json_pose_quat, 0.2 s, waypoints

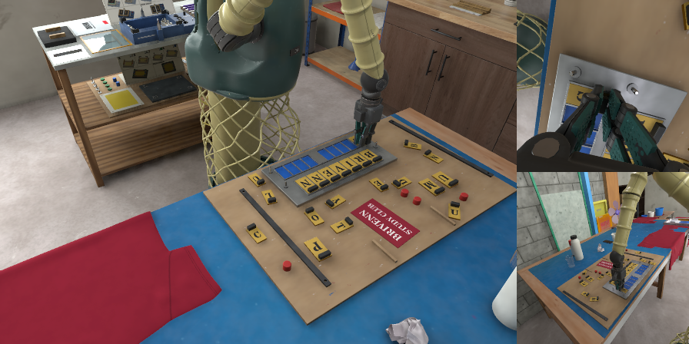R 585 -101 45, 1 0 -100, 96 -29 1, 11. Base. Camera 1056 -1214 845, -50 58 -64, 76 65 0
{"arm": {"position": [0.585, -0.101, 0.045], "rotation": [0.002, 0.802, 0.597, 0.002], "gripper": 0.011}, "base": [0.000, 0.000, 0.000]}

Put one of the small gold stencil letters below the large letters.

{"arm": {"position": [0.585, -0.101, 0.043], "rotation": [0.004, 0.802, 0.598, -0.001], "gripper": 0.021}, "base": [0.000, 0.000, -0.001]}
